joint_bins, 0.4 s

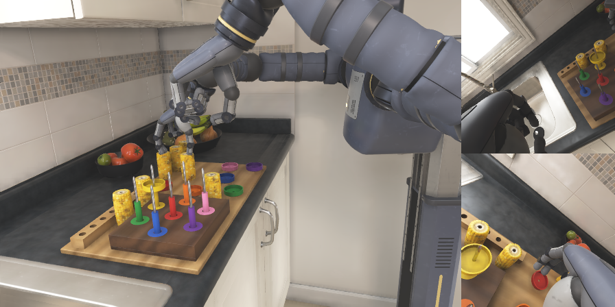R joints 93 2 -88 81 -125 94 -89, 586 70 162, 0 1 -100, 97 -26 0, 62, tips 15 8 124, 24 85 125, 6 85 125, -10 40 64, -22 39 59. L joints 115 89 -81 108 95 -86 10, 441 440 308, 0 0 -100, -98 18 0, 6, tips 17 -32 106, 18 -63 108, 7 -43 74, -10 -40 66, -22 -39 60. Torso joints 733. Base. Camera 353 971 437, 9 -95 -31, -100 -8 -6

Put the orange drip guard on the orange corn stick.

118 156 119 167 121 132 151 165 128 128 128 128 128 128 128 128 128 128 128 129 128 128 128 128 128 128 127 128 128 128 17 128 128 128 128 128 128 128 128 128 128 128 128 128 128 128 128 128 128 128
